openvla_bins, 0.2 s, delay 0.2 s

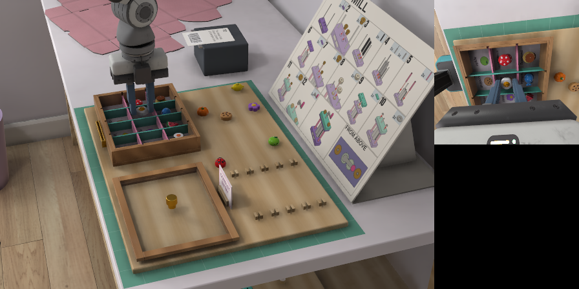R -158 -79 1455, 0 83 56, 96 -17 24, 25. Base. Camera 795, -1 -83 -56

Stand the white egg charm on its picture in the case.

128 131 130 128 128 128 46 128 128 128
